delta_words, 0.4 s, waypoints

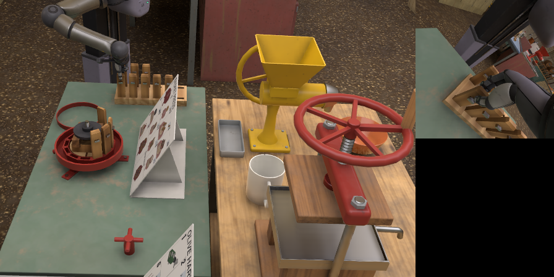R -308 1089 1853, 0 100 1, -4 -1 100, 10, tips 13 28 105, 20 50 106, 5 50 106, -8 34 56. Base. Camera 1225, 4 60 80, 100 -6 0

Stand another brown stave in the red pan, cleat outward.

R right 0 close 10t500503499i500499499m500500500r500500498 B500500500
